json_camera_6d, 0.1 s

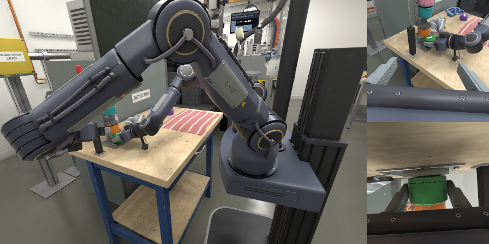R -331 78 883, -81 26 54, -44 35 -83, 66. L -298 32 523, -14 3 99, 99 -9 15, 110. Base. Camera 1247, -3 -93 -37
{"right": {"position": [-0.331, 0.078, 0.883], "rotation": [0.398, 0.902, 0.169, -0.440, 0.349, -0.828], "gripper": 0.066}, "left": {"position": [-0.298, 0.032, 0.523], "rotation": [-0.090, -0.996, 0.020, 0.985, -0.087, 0.146], "gripper": 0.110}, "base": [0.000, 0.000, 0.000]}

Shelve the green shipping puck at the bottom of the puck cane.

{"right": {"position": [-0.348, 0.074, 0.892], "rotation": [0.396, 0.902, 0.169, -0.439, 0.348, -0.828], "gripper": 0.060}, "left": {"position": [-0.298, 0.032, 0.523], "rotation": [-0.090, -0.996, 0.020, 0.986, -0.087, 0.146], "gripper": 0.110}, "base": [0.000, 0.000, 0.000]}
